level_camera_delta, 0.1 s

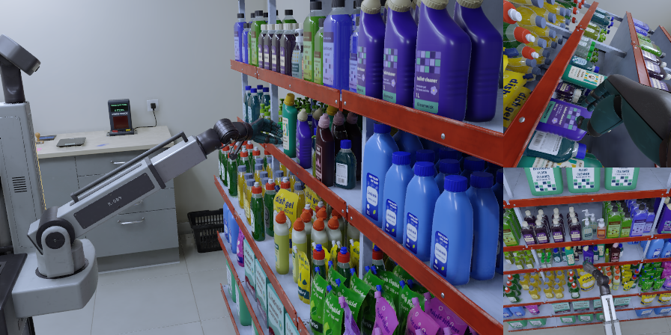R 82 398 1772, 94 34 9, -3 -16 99, 19, tips 15 29 123, 21 64 123, 4 64 123, -13 64 120, -28 68 108. Base. Camera 832, -1 27 96, 100 4 0

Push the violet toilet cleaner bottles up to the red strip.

R505507486504499504492t500506498i500497499m500498499r500495500l500493500 B500500500
